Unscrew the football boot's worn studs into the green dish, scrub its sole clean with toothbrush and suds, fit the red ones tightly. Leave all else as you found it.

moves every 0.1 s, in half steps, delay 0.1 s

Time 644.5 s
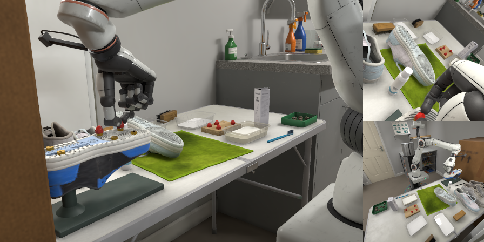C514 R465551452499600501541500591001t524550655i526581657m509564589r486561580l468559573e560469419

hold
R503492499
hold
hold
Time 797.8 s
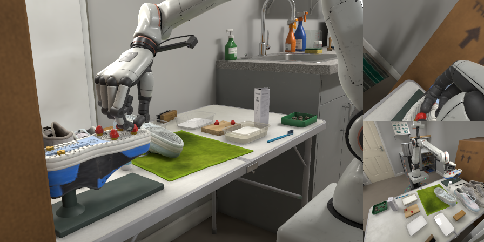C514 R472552444495599490446489416002t524548655i526581657m509562599r486558588l469557579e576464432

R506500501502582504500
R507500500502574504500
R507500500502566504500
R507502500503556502500t502505498i500495498m500500499r500501498l501500499
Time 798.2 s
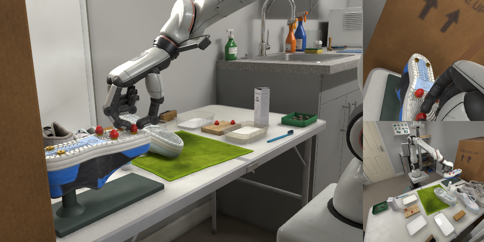C514 R472551444490599495408489463002t524548655i526582657m509562598r486558587l469557579e596460421

R506502501503548502500m500501498l501500498
R506502501502540501500t502506498i501494497m500501497r499501497l500501497
R504502500502536501500i501493497m500501497
R504502500503532499500i501492497m500500497r500501498l500501498
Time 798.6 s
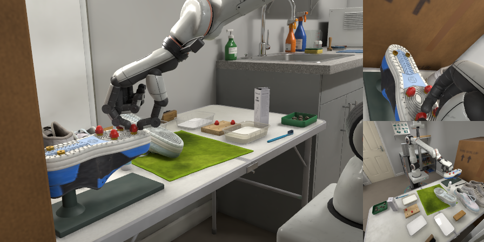C514 R473551445488599500401488499002t524549654i526582657m509563596r486559585l470557577e606460417

R504502500503528499500t502507497m500500497r500501498l501500498
R504502500502526501500i502491496m500500497r500501497l501500498
R504502500500526500500t502508497r500501497l500501498
R506502499500528500500t502508496m500501498l500501498
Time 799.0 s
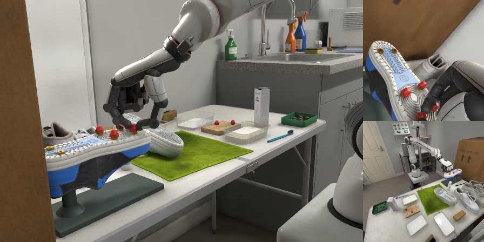C514 R473551445488599503403487521001t524550655i526582657m509563592r486560582l469558575e609461417

R504502498501530498500
R504502498501532498500
R504502498500536500500m500500499r499501499
R506502499502544501500
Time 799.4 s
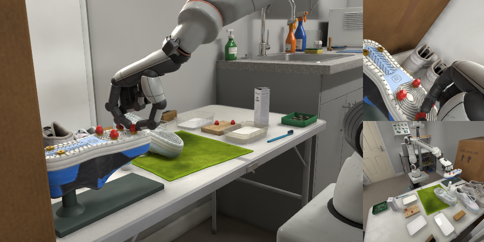C514 R473551445489599505410488542002t524550654i526582657m509564590r486560580l469559573e610461418

R504502498503556499500
R504502498501568498500
R504502498501576498500
R504500498501580498500
